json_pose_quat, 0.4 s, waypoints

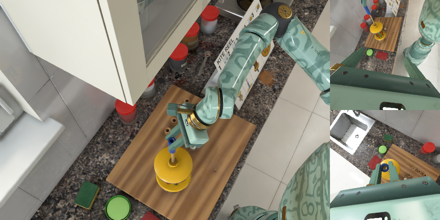R 502 -125 460, 53 21 -82, 37 -93 0, 21. L 403 261 511, 7 -74 -67, -88 27 -39, 110. Camera 441 228 1325, 10 -46 -88, -99 -14 -3
{"right": {"position": [0.502, -0.125, 0.460], "rotation": [0.058, -0.937, -0.180, -0.293], "gripper": 0.021}, "left": {"position": [0.403, 0.261, 0.511], "rotation": [0.182, 0.481, -0.776, 0.366], "gripper": 0.110}}

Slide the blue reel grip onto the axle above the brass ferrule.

{"right": {"position": [0.500, -0.125, 0.427], "gripper": 0.000}, "left": {"position": [0.402, 0.261, 0.511]}}
